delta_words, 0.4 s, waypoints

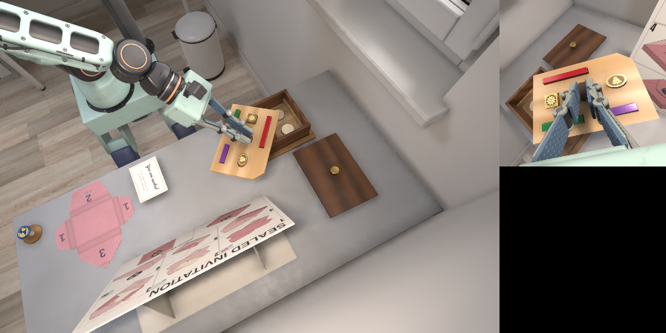R -71 574 328, 68 70 -19, -25 -2 -97, 13. Base. Camera 748, -9 92 39, 100 9 0

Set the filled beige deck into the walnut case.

R right 35 up 24 away 27 cw 17 tipright 1 close 6 B500500500
